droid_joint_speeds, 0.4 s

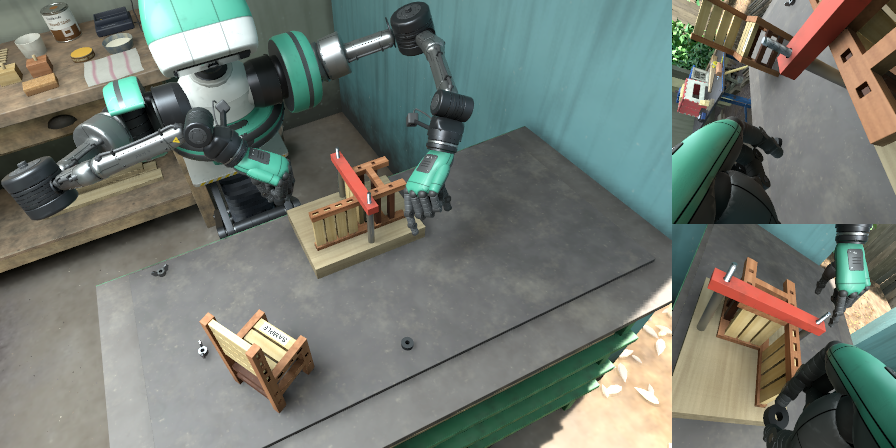R joints 116 39 -80 116 98 -65 13, 428 29 187, 2 1 -100, 39 92 1, 9, tips 15 29 124, 15 61 126, 6 46 62, -10 43 56, -22 42 51. L joints -33 115 49 94 128 -51 -67, 591 294 142, 36 10 -93, -27 96 0, 54, tips 15 0 125, 15 -94 126, 6 -44 74, -10 -41 66, -21 -39 59. Torso joints 165. Base. Camera 1126 -80 843, -64 21 -74, 40 91 -9

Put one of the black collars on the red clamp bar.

[0.11, -0.78, 0.11, -0.45, 0.20, -0.04, -0.19, 1.00, 0.000, 0.000, 0.000, 0.000, 0.000, 0.000, 0.000, 0.000, 0.000, 0.000, 0.000, 0.000, 0.000, 0.000, 0.000, 0.00, 0.00, 0.00, 0.00, 0.00, 0.00, 0.00, 0.43, 0.000, 0.000, 0.000, 0.000, 0.000, 0.000, 0.000, 0.000, 0.000, 0.000, 0.000, 0.000, 0.000, 0.000, 0.000, 0.001, 0.000, 0.000, 0.000]
